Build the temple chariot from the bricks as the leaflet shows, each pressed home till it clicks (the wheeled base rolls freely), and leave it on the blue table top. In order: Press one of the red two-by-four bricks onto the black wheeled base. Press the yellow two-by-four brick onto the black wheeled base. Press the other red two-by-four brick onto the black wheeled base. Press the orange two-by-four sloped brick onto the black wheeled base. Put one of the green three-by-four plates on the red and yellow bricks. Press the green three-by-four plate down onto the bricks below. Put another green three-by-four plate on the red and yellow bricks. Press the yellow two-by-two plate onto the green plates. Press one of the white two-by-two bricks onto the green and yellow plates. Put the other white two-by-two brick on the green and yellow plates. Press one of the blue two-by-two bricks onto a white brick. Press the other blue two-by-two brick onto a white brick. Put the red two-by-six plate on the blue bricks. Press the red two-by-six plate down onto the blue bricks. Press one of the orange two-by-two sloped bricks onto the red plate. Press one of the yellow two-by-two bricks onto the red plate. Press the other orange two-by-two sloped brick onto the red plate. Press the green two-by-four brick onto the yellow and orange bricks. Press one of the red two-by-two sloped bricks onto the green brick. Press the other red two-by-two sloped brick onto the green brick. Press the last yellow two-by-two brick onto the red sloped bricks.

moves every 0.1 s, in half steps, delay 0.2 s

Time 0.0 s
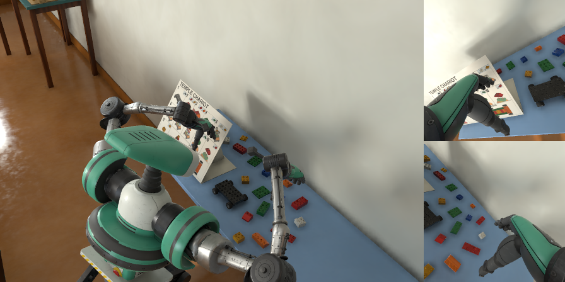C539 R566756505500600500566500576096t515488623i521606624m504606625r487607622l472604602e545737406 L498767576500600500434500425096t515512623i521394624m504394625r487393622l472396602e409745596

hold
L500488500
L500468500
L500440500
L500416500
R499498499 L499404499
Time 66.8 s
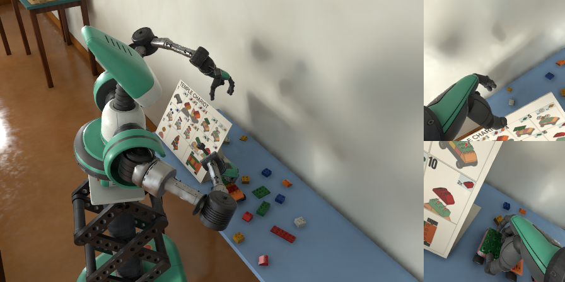C539 R519807566488598515584502555036t515512612i515581611m506544566r490542559l479540553e510739462 L515738623499600500418500443073t515497624i524409625m507409625r490459566l478460559e433702667

R498496499t500498502i500502502m500500499
R494480498t500497503i500503504
R490464494t500497505i500503505
R476468484t500496507i500505509m500500502r500500501l500500501
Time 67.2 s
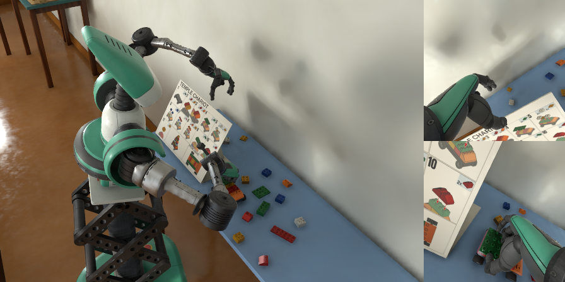C539 R519806566488598514584502555037t515511613i515582612m506544565r490542559l479540553e510738462 L515738623499600500418500443073t515497624i524409625m507409625r490459566l478460559e433702667

R465490475t502496508i500505509m500500505r500500503l500499503
R472512480t501498505i500503506m500500506r500500504l500499504
R487524490t500499503m500500506l500499504
R498528499e500508504
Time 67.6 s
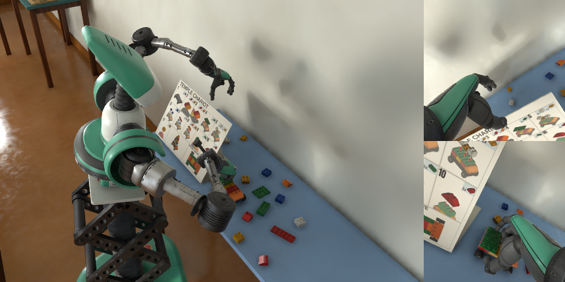C539 R514802562488598514584502554047t516505622i515590623m506544569r490542561l479540555e508737457 L515738623499600500418500443073t515497624i524409625m507409625r490459566l478460559e433702667

R498534499t499499501r500500502l500500502e501508507
R499534497m500500501
R500528496i499501501m500500501
R500512494r500499501
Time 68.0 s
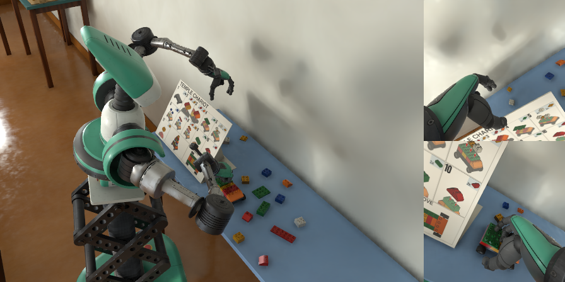C539 R513804562491598517584499555046t515505624i516588623m506544573r490542564l478539559e508738457 L514738623500600500418500443073t515497624i524409625m507409625r490459566l478460559e433702667

R502490496i499501502
R501472498r500499501
R499456502r500499501
R499456502
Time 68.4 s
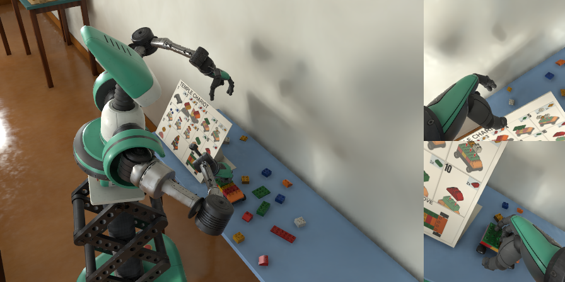C539 R513803561490598516584500554048t515504624i515590624m506544574r490541565l478539559e508738457 L515739623499600500418500443073t515497624i524409625m507409625r490459566l478460559e433702667

R500468500i500500499
R500484500
R500494500i500500499
hold
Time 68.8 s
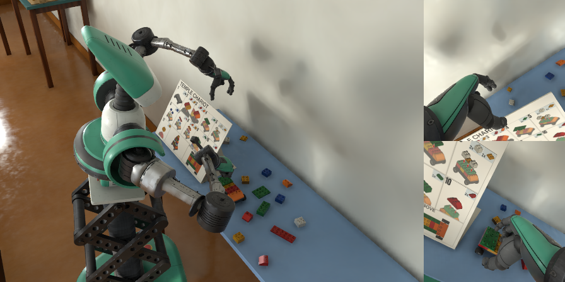C539 R513795561488598514584502555047t515504624i515590625m506544574r490540566l478539559e509734457 L515738623499600500418500443073t515497624i524409625m507409625r490459566l478460559e433702667

hold
hold
R520504499t499500499e502492501
R541508500
R567514499501498498500
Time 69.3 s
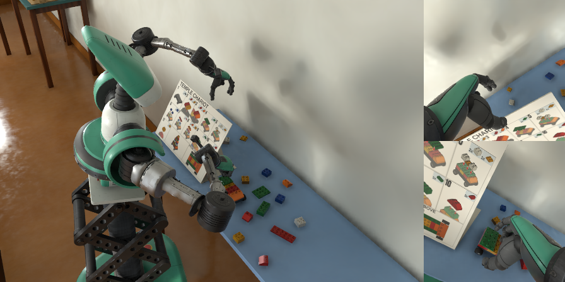C539 R513795562488598514584503555047t515504624i515590624m506544574r490540566l478539559e509733457 L515738623499600500418500443073t515497624i524409625m507409625r490459566l478460559e433702667

R586516501499498497500t500499500
R605520502499498497500
R616522502499496497500e512496522
R616526502499496497500e515494526
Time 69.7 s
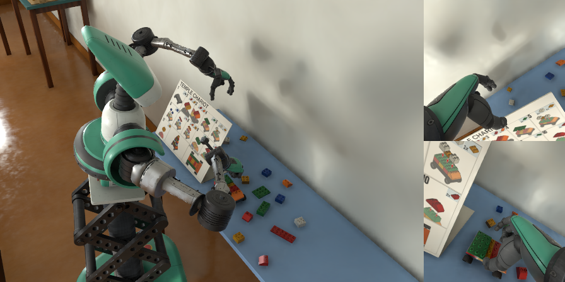C539 R528798562489598514583502555047t514504623i515590624m506544574r490540566l478539559e510733458 L515738623499600500418500443073t515497624i524409625m507409625r490459566l478460559e433702667

R612528500500498496500e516496530
R594536502500498496500
R575542501
R544544498499498497500
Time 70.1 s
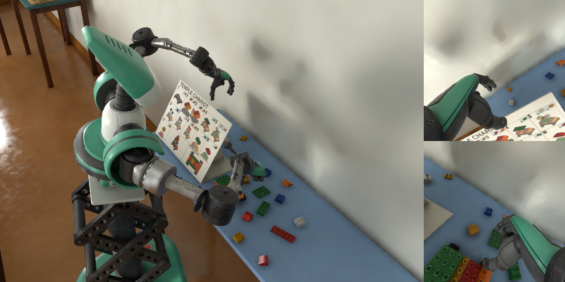C539 R551803562490599513582501557048t515504623i515590624m506544574r490540566l478539559e513732464 L515738623499600500418500443073t515497624i524409625m507409625r490459566l478460559e433702667

R520538498
R504524500
hold
R499500502
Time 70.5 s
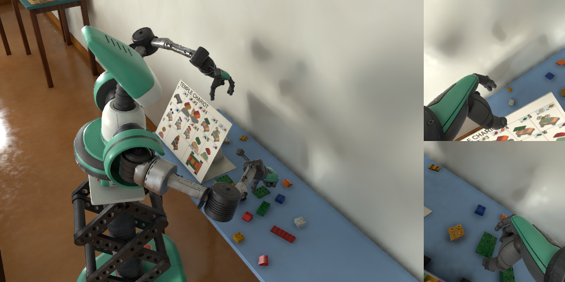C539 R559811562490599512581501558048t515504623i515590624m506544574r490540566l478539559e513736468 L515738623499600500418500443073t515497624i524409625m507409625r490459566l478460559e433702667

hold
hold
hold
R498516504
R500530506
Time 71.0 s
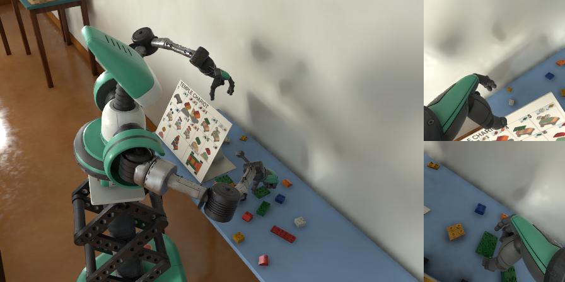C539 R559812563491599512581500558048t515504623i515590624m506544574r490540566l478539559e513736468 L515738623499600500418500443073t515497624i524409625m507409625r490459566l478460559e433702667

R500538506
R501532503
R501518498
Rt497502500
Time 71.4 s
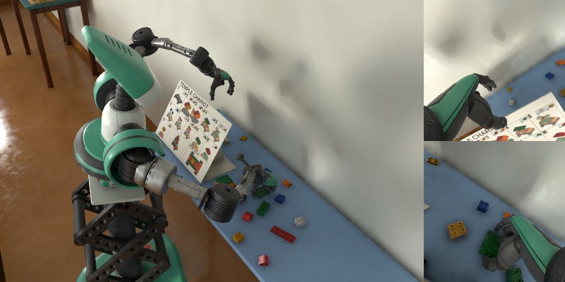C539 R559817564491599512581500558049t515503623i515589624m506544574r490540566l478539559e514739470 L515738623499600500418500443073t515497624i524409625m507409625r490459566l478460559e433702667

R499510497t497502500
Ri500499500
hold
R499510497t497502500
Ri501499500
Rt500504496i500494492
R499512497t501505493
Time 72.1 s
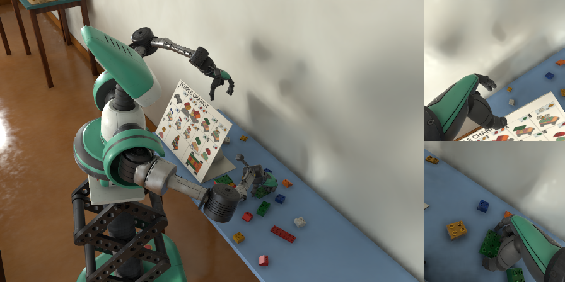C539 R559817564491599512582501558048t514503623i515590624m506544574r490540566l478539559e514739470 L515738623499600500418500443073t515497624i524409625m507409625r490459566l478460559e433702667

R501514498503498499500i500496492
R500510500t500506492i500496492
R500506500t500507491i501496492
Rt500507492i501495494
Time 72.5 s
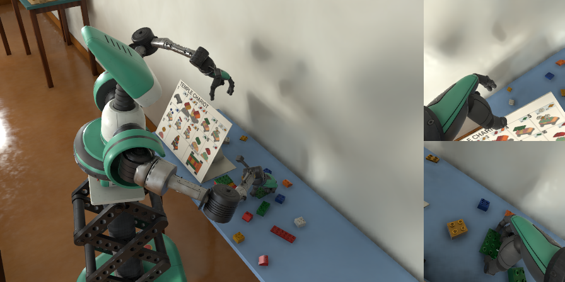C539 R559819563490599513581500559039t515508616i515582614m506544574r490540566l478539559e513740470 L515738623499600500418500443073t515497624i524409625m507409625r490459566l478460559e433702667

Rt500502501i500498502
Rt499503504i500494503m500500497r500501498l501500498
Rt499504504i500493503r500500497
Rt500505499i501494498m500500497l501500497
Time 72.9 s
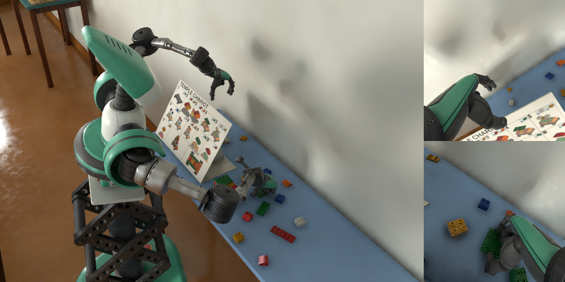C539 R559819564491599513581500559035t516512612i515581612m506544573r490540565l479539559e513740470 L515738623499600500418500443073t515497624i524409625m507409625r490459566l478460559e433702667

Rt500506498i501493497m500500497r500500497
Rt500507498i501492497m500500497r500500497l500500498
R498496499m500500497l500500498
R498486499m500500497r500500497l500501498
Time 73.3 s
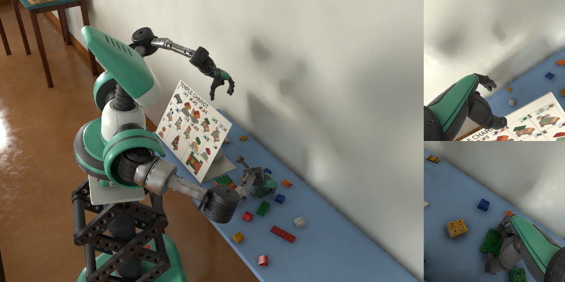C539 R559819564491599513581500559035t516512612i515581612m506544569r491540562l479539556e513740470 L515738623499600500418500443073t515497624i524409625m507409625r490459566l478460559e433702667

R498470499
R496458498i501493498m500500497r500501497l500501498e503476488
R481444494500502500500e498468478
R461434489m500500497l500501498
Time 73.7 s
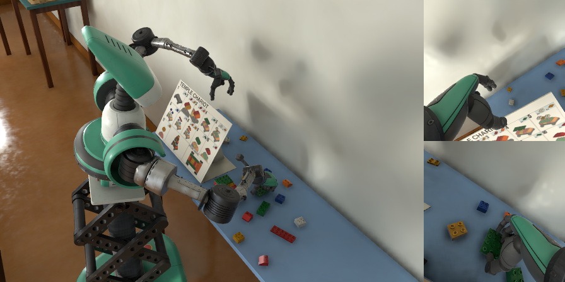C539 R559814563491599513581500559035t515512612i515581612m506544566r491540559l479540553e513738468 L515738623499600500418500443073t515497624i524409625m507409625r490459566l478460559e433702667

R436432482500504500500m500501498r499501499
R414444478
R402456475499504502500
R400468474499504502500r500501499e477490456
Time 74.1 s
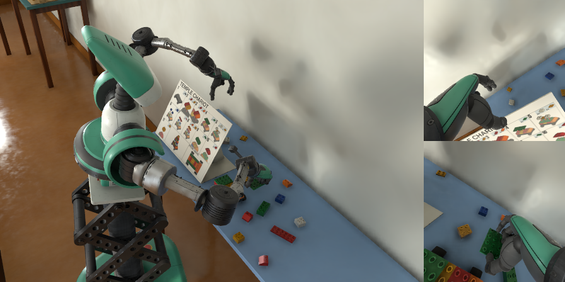C539 R547802560492599513582499557036t515512612i515581611m506545563r490541557l478541552e510733460 L515738623499600500418499443073t515497624i524409625m507409625r490459566l478460559e433702667

R407490475499504502500e479496466
R421508481
R449524488
R474530494499500502500
